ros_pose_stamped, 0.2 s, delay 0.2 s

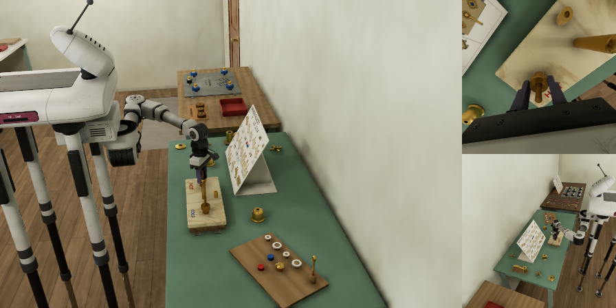R 539 112 82, 0 -1 -100, -53 -85 0, 35. Base. Camera 474 -1448 1027, 11 88 -47, 99 -14 -3
pose: {position: {x: 0.5393, y: 0.1124, z: 0.0822}, orientation: {x: 0.962, y: -0.275, z: 0.003, w: 0.003}}
gripper: {position: 0.0352}
base: {forward: 0.0000, left: 0.0000, turn_left: 0.000}

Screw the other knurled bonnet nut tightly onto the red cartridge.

pose: {position: {x: 0.5393, y: 0.1122, z: 0.0812}, orientation: {x: 1.000, y: -0.001, z: 0.004, w: 0.002}}
gripper: {position: 0.0462}
base: {forward: 0.0000, left: 0.0001, turn_left: 0.000}
